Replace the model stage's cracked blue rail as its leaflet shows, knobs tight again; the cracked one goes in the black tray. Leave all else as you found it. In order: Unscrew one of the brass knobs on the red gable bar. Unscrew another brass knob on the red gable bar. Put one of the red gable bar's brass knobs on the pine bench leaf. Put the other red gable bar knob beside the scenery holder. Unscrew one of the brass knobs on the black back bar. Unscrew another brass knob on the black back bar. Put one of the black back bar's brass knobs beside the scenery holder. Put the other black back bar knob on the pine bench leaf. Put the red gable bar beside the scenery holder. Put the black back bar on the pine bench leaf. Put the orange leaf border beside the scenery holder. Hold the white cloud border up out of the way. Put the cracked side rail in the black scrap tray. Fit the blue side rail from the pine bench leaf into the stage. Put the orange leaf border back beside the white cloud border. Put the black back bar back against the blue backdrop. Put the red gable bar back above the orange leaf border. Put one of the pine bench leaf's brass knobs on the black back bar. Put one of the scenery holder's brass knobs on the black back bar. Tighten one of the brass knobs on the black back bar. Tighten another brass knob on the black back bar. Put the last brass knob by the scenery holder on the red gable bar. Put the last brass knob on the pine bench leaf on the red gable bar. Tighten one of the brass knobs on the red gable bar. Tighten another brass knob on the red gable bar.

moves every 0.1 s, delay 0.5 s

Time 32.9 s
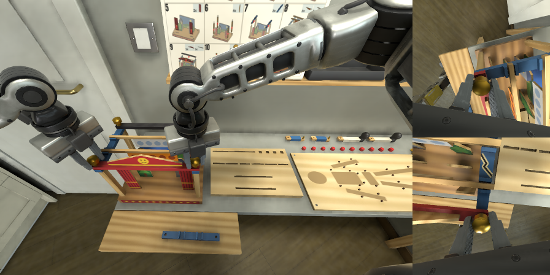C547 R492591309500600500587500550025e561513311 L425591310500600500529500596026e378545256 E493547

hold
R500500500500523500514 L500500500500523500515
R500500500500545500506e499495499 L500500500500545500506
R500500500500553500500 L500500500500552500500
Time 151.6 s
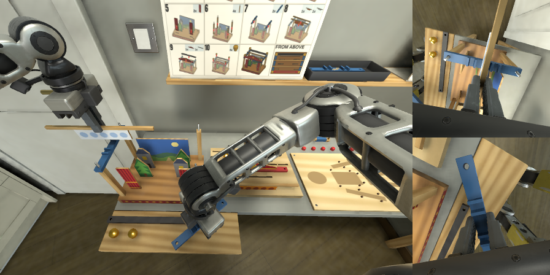C547 R497618285500600500568500426019e562541312 L426578329501600500502500600007e386538271 E493547

R498464541500478500500e504479497
R493475547500477500500
R490487550501476500500
R487501546501479500500
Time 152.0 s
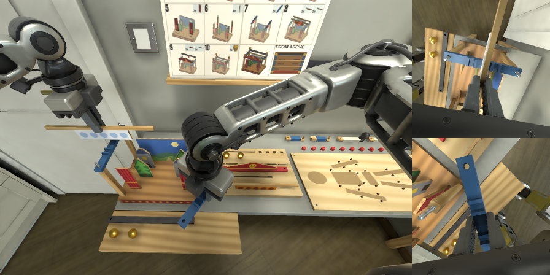C547 R499596296500600500584500446019e569527312 L426577329501600500502500600007e386538271 E493547

R487512538501484500500
R491517525501490500500
R495517514501494500500
R498511506
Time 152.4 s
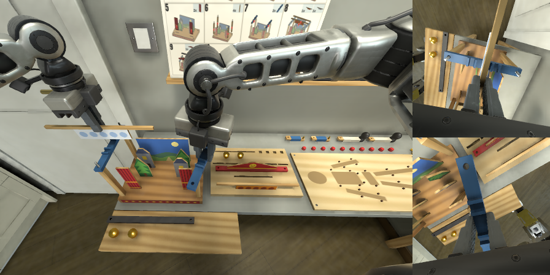C547 R497582315500600499597500477019e569521311 L426577329500600500502500600007e386538271 E493547

hold
hold
hold
R500501499
